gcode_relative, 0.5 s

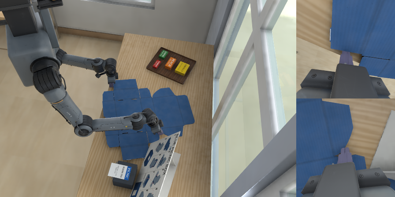R 573 -409 797, 37 -15 -92, -19 -98 8, 0. L 379 42 793, -5 0 -100, -18 -98 0, 0. Base. Camera 171 -1126 2324, 22 53 -82, 94 -33 4

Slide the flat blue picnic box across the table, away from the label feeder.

T1 G91 G1 X0.0 Y0.0 Z0.0 A0.0 B0.0 C0.0 S5.0
T2 G91 G1 X1.8 Y1.2 Z0.1 A0.0 B-0.2 C-0.2 S0.4
